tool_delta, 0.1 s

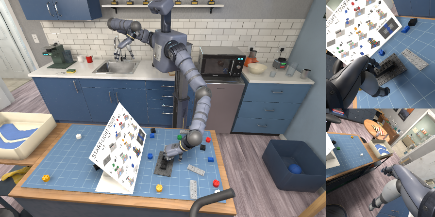R -271 371 1150, 0 100 0, -91 0 -41, 96, tips 15 -12 123, 21 106 124, 4 106 125, -13 107 122, -28 104 102. L 46 752 586, 0 100 0, 98 0 -21, 45, tips 15 -6 124, 15 -87 126, 6 -44 74, -10 -40 66, -22 -39 60. Base. Camera 819, 0 57 82, 100 1 0

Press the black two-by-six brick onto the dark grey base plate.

R501502501500500500500 L470500506500500500501t500501500i500500500m500500500r500500500l500500500 B500500500
